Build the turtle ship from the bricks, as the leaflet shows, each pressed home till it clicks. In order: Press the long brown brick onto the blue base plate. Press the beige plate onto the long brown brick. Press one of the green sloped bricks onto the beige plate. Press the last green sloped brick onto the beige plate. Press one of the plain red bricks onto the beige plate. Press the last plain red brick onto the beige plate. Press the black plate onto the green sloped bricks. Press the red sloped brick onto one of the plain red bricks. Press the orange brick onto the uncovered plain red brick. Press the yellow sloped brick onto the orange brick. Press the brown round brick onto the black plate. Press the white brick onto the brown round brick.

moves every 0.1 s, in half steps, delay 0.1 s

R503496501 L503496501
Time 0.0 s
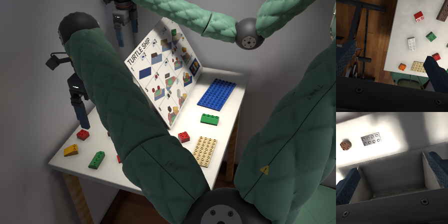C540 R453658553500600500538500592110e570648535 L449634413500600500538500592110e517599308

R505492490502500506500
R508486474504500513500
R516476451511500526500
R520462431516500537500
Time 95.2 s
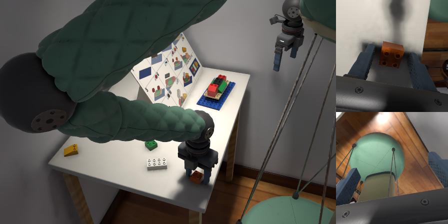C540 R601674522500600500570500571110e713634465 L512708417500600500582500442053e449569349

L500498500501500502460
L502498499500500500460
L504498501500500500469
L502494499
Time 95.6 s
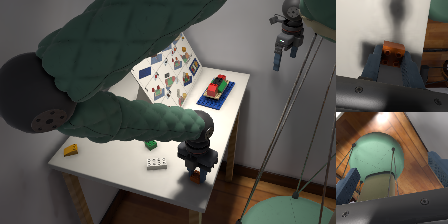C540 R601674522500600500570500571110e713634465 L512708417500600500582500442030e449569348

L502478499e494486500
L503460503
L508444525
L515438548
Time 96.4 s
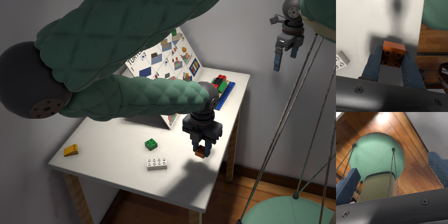C540 R601674522500600500571500571110e713633465 L518694438500600500583500444030e445571362

L531488601e495538590
L531488601500498500500e498534591
L531486601500496500500e503532594
L531484603e506530595
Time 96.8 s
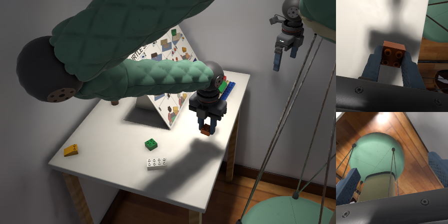C540 R601674522500600500570500571110e713634465 L524692460500600500584500446030e445579382

L530488600501496502500e509528594
L531488601e512526595
L531486603502496499500e516522594
L531486603
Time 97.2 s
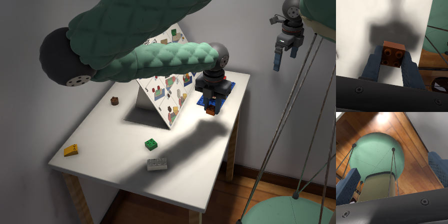C540 R601675522500600500570500571110e713634465 L530690482500600500586500448030e448585402

L529486602500496500500
L529486604
L529486602500498500500e526514593
L531486601502496499500e528510592
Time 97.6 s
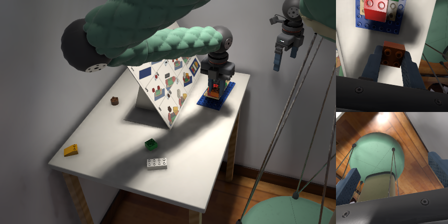C540 R601675522500600500570500571110e713634465 L536687504500600500587500450030e453589421

L531486601
L530486600501496502500
L528488598
L526490593500496500500
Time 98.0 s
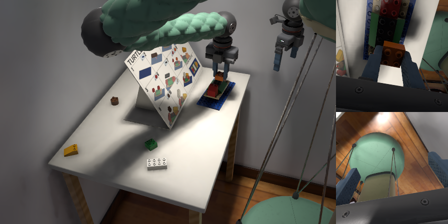C540 R601675522500600500571500571110e713634465 L543685526500600500588500452030e461591440

L518504563
L511516534e523506531
L504512511e511502515
L501502502
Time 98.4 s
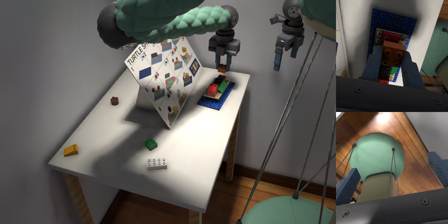C540 R602675523500600500570500571110e713633465 L545687536500600499589500454030e466593447

hold
hold
hold
hold
L499498496
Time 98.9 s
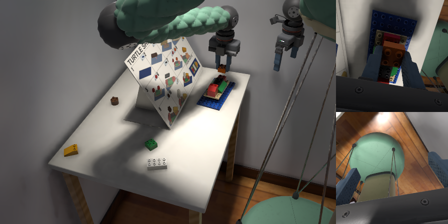C540 R601675522500600500571500571110e713633465 L546687536500600500589500454030e466593447

L498498494
hold
hold
hold
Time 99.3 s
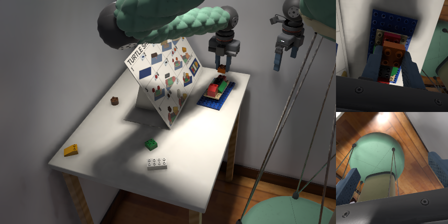C540 R601675523500600500571500571110e713633465 L545688536500600500589500454030e466593447

L497508499
L496520499
L497526499
L499524498
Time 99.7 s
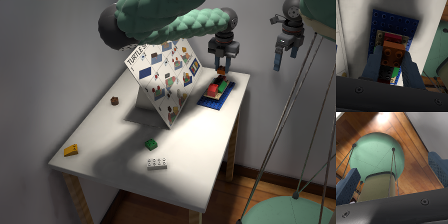C540 R601675523500600500570500571110e713633465 L545691536500600500589500454030e467594447

L499518496
L497508497
L501502496
L503500495
